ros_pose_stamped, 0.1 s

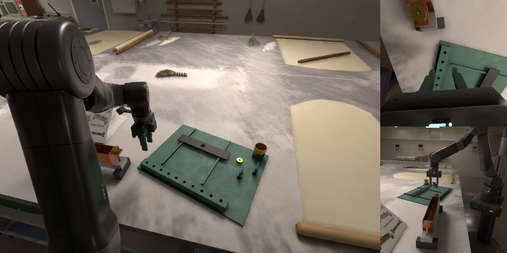R 393 -364 162, 0 1 -100, 50 -87 -1, 40. Base. Camera -111 -66 677, 53 -59 -61, -74 -67 0
pose: {position: {x: 0.3927, y: -0.3643, z: 0.1617}, orientation: {x: -0.966, y: -0.258, z: 0.001, w: 0.003}}
gripper: {position: 0.0403}
base: {forward: 0.0000, left: 0.0000, turn_left: 0.000}

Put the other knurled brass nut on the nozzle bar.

pose: {position: {x: 0.3567, y: -0.4042, z: 0.1515}, orientation: {x: -0.937, y: -0.350, z: -0.001, w: 0.000}}
base: {forward: 0.0001, left: 0.0000, turn_left: 0.000}
